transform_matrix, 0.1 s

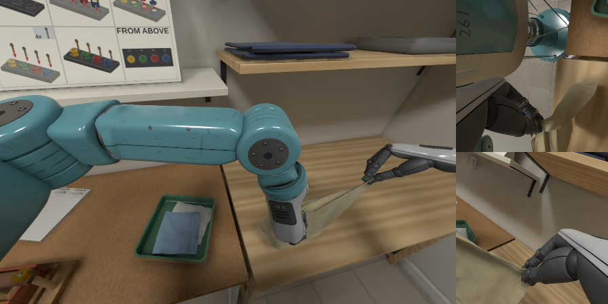R 339 -421 307, 11 39 -92, 94 25 22, 0, tips 15 45 125, 22 52 126, 2 46 125. L 302 -193 296, 36 -67 -65, 75 -20 63, 0, tips 12 -42 125, 21 -50 125, 3 -51 125. Base. Head -12 38. Camera 161 -18 593, 77 -16 -62, -21 -98 0
right matrix: -0.309 0.944 0.112 0.339 0.889 0.245 0.387 -0.421 0.338 0.219 -0.915 0.307; gripper: 0.000; thumb: 0.015 0.045 0.125; index: 0.022 0.052 0.126; middle: 0.002 0.046 0.125
left matrix: 0.550 0.754 0.358 0.302 0.711 -0.198 -0.675 -0.193 -0.438 0.626 -0.645 0.296; gripper: 0.000; thumb: 0.012 -0.042 0.125; index: 0.021 -0.050 0.125; middle: 0.003 -0.051 0.125
base: 0.000 0.000 0.000
head: -0.209 0.664

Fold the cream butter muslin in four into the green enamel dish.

right matrix: -0.309 0.944 0.114 0.336 0.887 0.243 0.393 -0.422 0.344 0.222 -0.912 0.308; thumb: 0.019 0.078 0.109; index: 0.018 0.028 0.114; middle: 0.005 0.038 0.120
left matrix: 0.592 0.716 0.371 0.299 0.720 -0.262 -0.643 -0.194 -0.362 0.647 -0.670 0.295; thumb: 0.019 -0.076 0.109; index: 0.019 -0.028 0.115; middle: 0.005 -0.040 0.119
head: -0.212 0.664
